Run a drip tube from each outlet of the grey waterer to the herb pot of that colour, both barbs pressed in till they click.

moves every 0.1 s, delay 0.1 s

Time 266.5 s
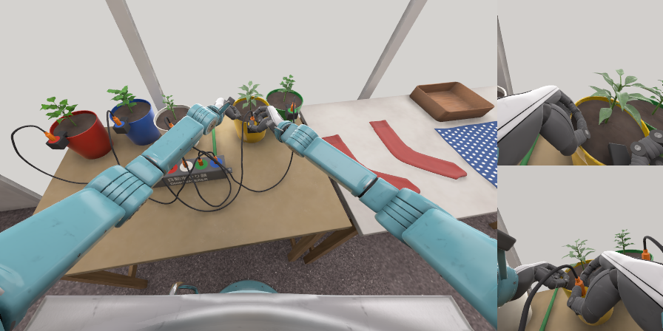C554 R502613376420551531525482595002t521535606i519559608m506545562e580593281 L491620395568564536546501411000t519460606i520450607m506454563e438586290 E500554

hold
hold
R499507498493507502500
R499504498489515503500t499514492i502485491e482515490
R498503498491519503500t500505498i500494498e475518487
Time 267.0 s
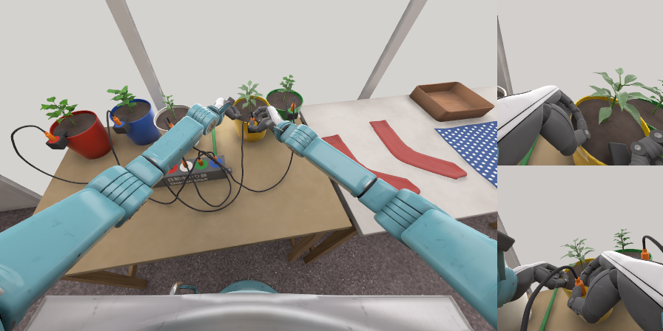C554 R502613376420551532529486595002t520535606i519559608m506545562e579594281 L491620395568564536546502411000t519460606i520450607m506454563e438586290 E500554

R498502498494518502500t501499500i499500500
R499500498496512502500t502498500i499501499 L498505499
R499500499t502497501i500501499 L498503499
R501499497t501497501i500501499 L498500500
R504497494499500500500t500494500i500504499m500499502 L497497500
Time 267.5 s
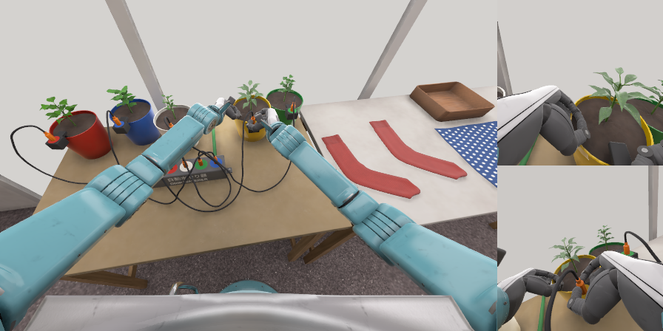C554 R503613376428552545551496586005t520534606i518563609m506545562e570600276 L492620395568564535545501411000t519460606i520450607m506455562e438586290 E500554

R508495488t498493501i499504498m500498506 L497495499
R513492484i499503498m500498507 L498493498t501486491i503511492e492498501
R516491483t498497500i499502499m500499507 L495490494t501485491i503512492e486501498
R517491485i499500500m500500506 L490487491t501484490i503513491
R516491485t499500500 L485488486
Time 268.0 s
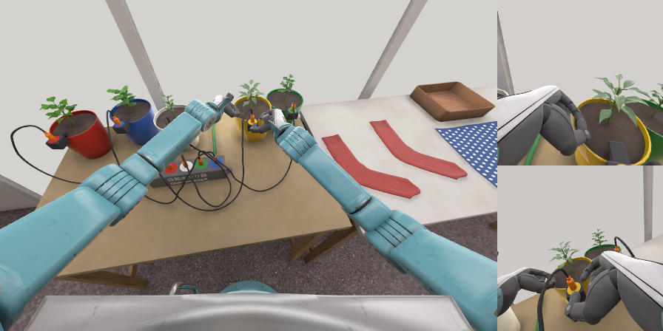C554 R508609370428553545551497586015t519526607i517569607m506543569e576601272 L490616394568564535546501411000t519460606i519450607m506455562e434586290 E500554

R515490485t499500500m500500503 L483489484t501485490i503512491
R513492486 L484492484t501485491
R511494490 L486494487
R507496494 L490496492t500490493i502508494m500499498
R504497496 L495498495t499494496i501504497
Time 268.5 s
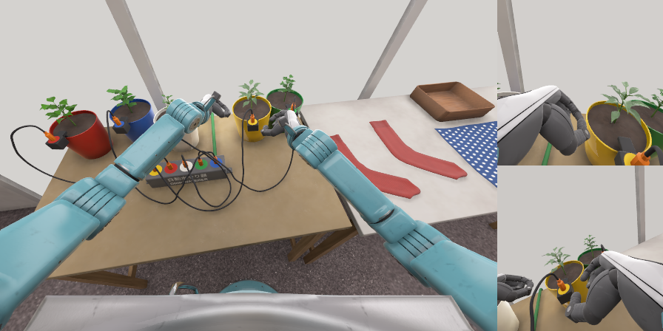C554 R516605362428553545551497586015t517526606i517569607m506543574e585602268 L482611386568564536546501411000t519459606i519450607m506455562e423589285 E500554

L498499498t499499498i500500499m500499497
Lt499501499i500499500m500501501
Lm500502504
Lm500502506
Lm500501505
